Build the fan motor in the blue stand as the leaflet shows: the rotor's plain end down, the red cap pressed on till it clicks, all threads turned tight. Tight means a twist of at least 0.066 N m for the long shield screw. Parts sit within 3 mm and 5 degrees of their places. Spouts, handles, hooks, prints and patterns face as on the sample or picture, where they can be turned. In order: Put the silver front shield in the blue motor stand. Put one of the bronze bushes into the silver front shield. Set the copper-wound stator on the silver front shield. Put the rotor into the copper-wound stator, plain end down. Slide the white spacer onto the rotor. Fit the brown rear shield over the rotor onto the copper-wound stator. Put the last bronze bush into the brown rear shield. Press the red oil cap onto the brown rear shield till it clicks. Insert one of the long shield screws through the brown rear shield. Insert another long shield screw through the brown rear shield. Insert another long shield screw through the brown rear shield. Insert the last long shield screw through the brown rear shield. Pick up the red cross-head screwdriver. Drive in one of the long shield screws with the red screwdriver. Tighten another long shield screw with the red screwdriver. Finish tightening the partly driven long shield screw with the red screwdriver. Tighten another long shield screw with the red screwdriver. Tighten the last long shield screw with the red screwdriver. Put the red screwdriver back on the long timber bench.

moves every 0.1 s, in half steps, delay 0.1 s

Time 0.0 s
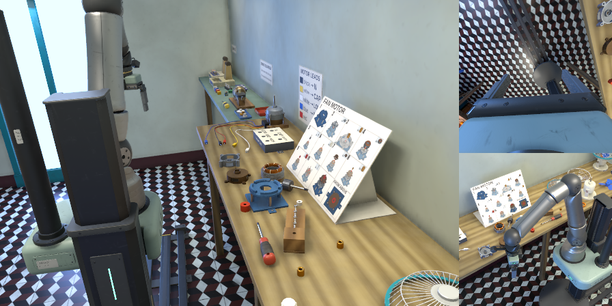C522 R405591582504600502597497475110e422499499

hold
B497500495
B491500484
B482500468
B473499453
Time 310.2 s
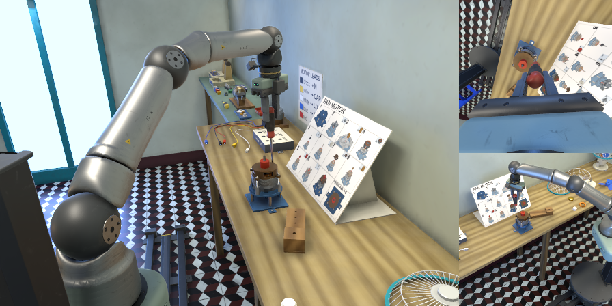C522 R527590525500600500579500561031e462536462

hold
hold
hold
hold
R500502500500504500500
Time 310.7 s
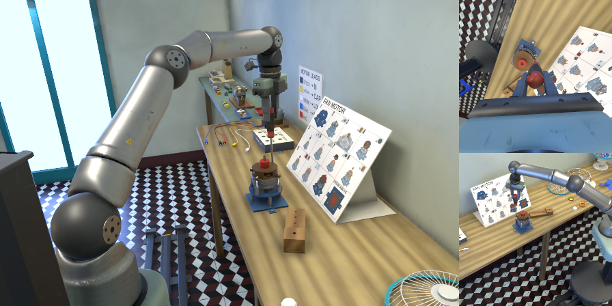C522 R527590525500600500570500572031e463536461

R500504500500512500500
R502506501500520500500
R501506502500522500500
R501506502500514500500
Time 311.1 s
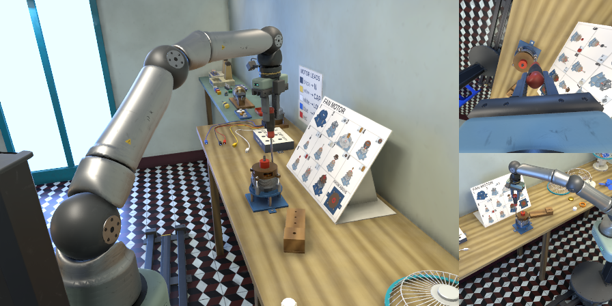C522 R527590525500600500578500562031e463536461

R500506500500506500500
hold
hold
R500498500500488500500
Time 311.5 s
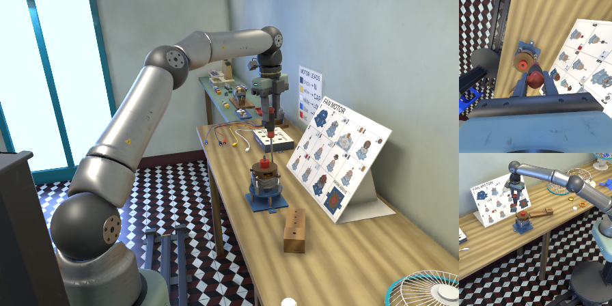C522 R527590525500600500579500561031e463536461

R500488500500474500500
R498470493501480502500
R497454487503496503500
R495436480505504503500
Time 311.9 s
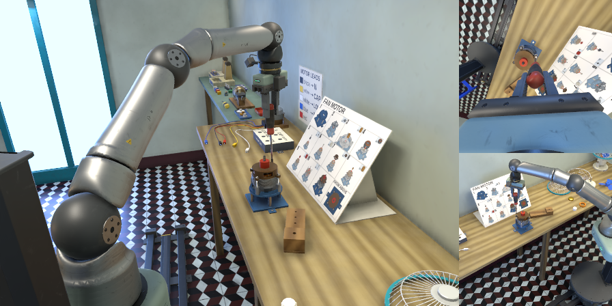C522 R527584523499600501571500570031e464534459

R493424473507508506500
R491430464510510509500
R491450456511510511500
R489478449513512512500
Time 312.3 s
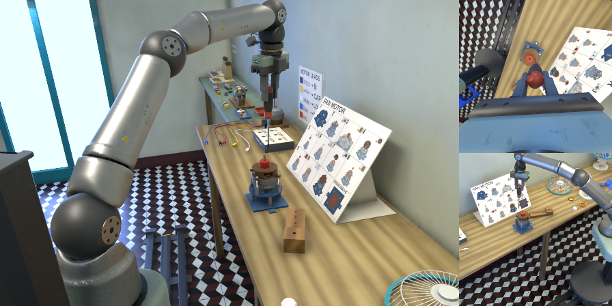C522 R525570516493599509576500565031e462525451

R488504443517516513500
R487528434519518515500
R486546428521518516500
R487558426523520514500
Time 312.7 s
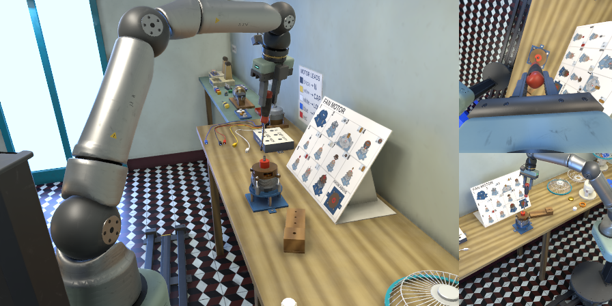C522 R522575502484596525584500555031e456512438

R485560425523520514500
R485560425524520513500
R487560426524520513500
R487560424524520511500
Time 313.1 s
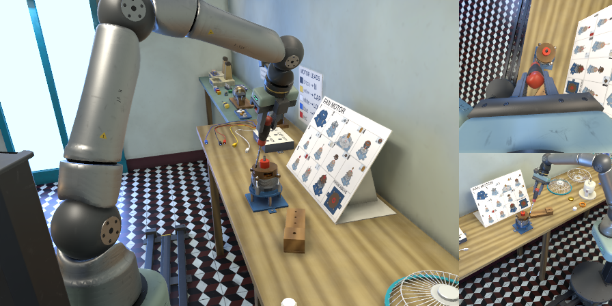C522 R519588486480587545591500541031e454505424

R489560425524520511500
R487560424524520511500
R489560427525520509500
R490562429525518507500e527506493
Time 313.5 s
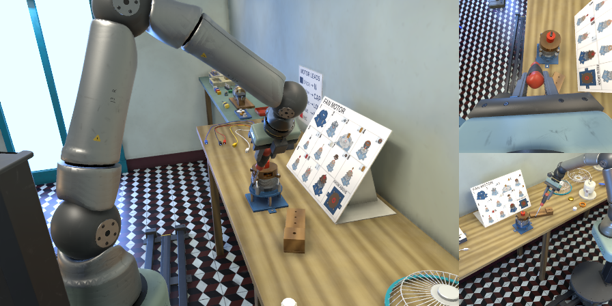C522 R516602469483575564597500526031e456503417

R492566431524516504500
R493572440520516503500
R494574447518514503500
R493572457516510502500
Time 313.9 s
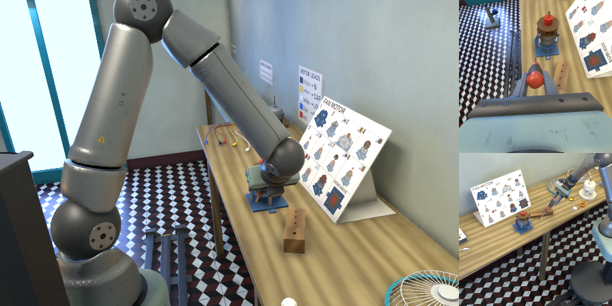C522 R515617456490563577599499514031e468508419

R497564466512508503500
R498548477508506502500
R498532485
R498516493502502501500
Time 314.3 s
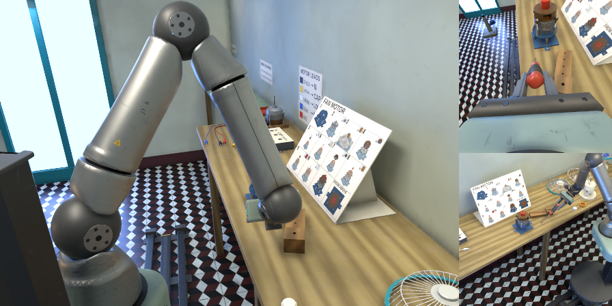C522 R514629450492558581600500509031e480515422

hold
R500500500
hold
R501502498
R501514496
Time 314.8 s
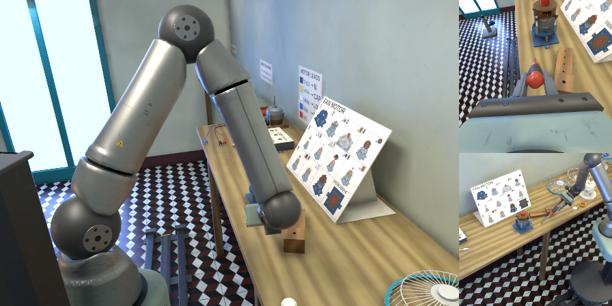C522 R514629450493558581600500509031e481516422

R500526494
R502536486502500499500
R500544477
R502550476
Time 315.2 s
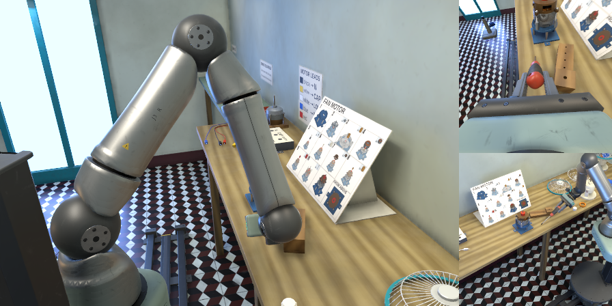C522 R514636447493555583600499509031e489522423

R501550480
R500546485
R501542488e523532516
R500538492e519530515
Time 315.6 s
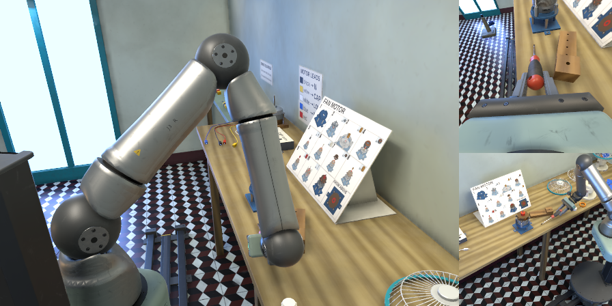C522 R514645443493555583600499509031e497531424

R500536494
R500530494
R502526494
R501516496
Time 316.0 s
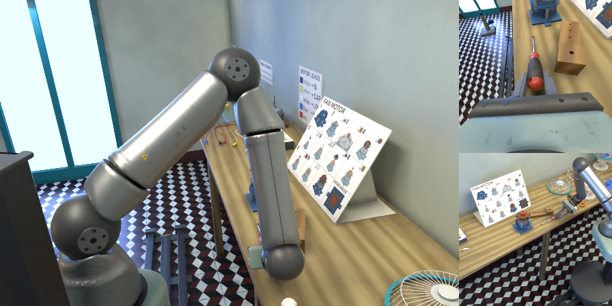C522 R515652442493555583600499509031e501537425

R501508498494500500500
hold
hold
R500500500500500500500
hold
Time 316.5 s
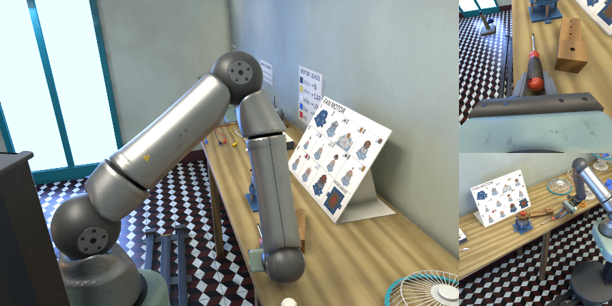C522 R515652442493555583600500509031e502537425

hold
hold
R500500500500500500517
hold
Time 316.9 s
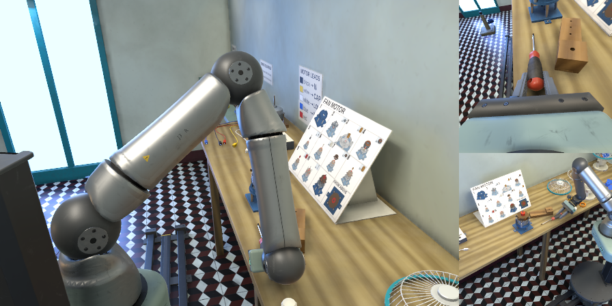C522 R515652442493555583600500509031e501537425

hold
hold
hold
hold
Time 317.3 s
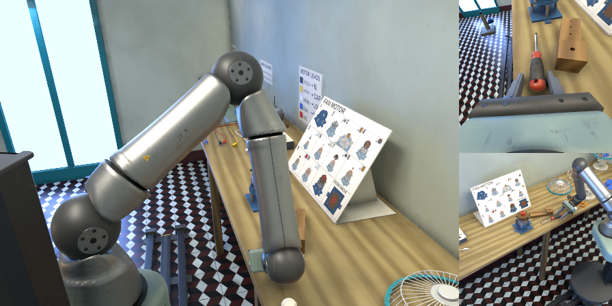C522 R515652442493555583600500509048e501537425

R500482492496500501500
R500462484
R501438473
R504422468498500499500
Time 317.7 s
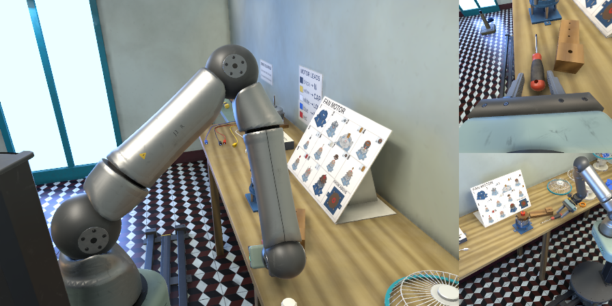C522 R515647439493557582600500509048e496529422

R503420468
R501430471
R503448480
R501466488
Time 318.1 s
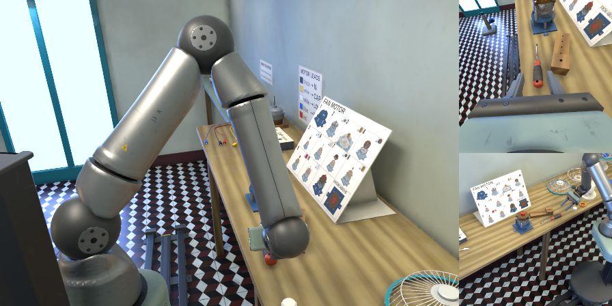C522 R515630433493558581600500509048e486517416

R502486494
R501496498
hold
hold
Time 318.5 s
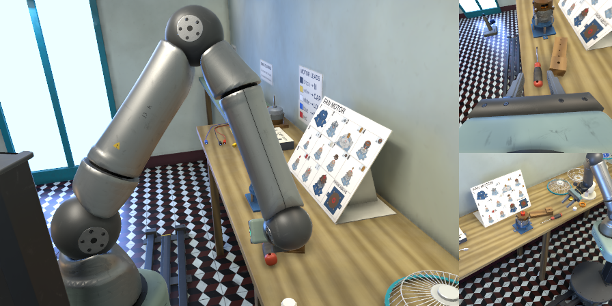C522 R515627432493558581600500509048e485516415

hold
hold
hold
hold
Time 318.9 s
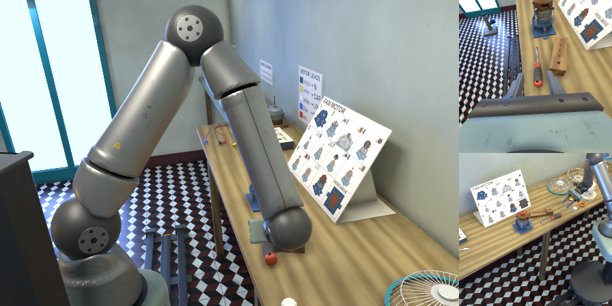C522 R515627432493557582600500509048e485516415

hold
hold
hold
hold
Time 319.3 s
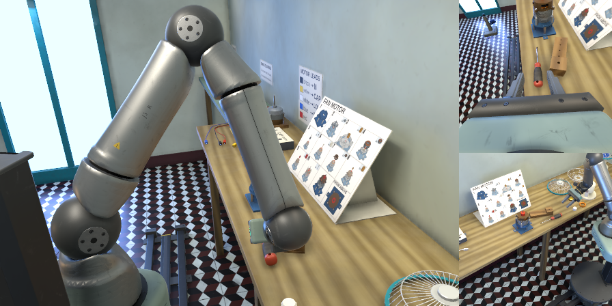C522 R515627432493557582600500509048e485516415

done
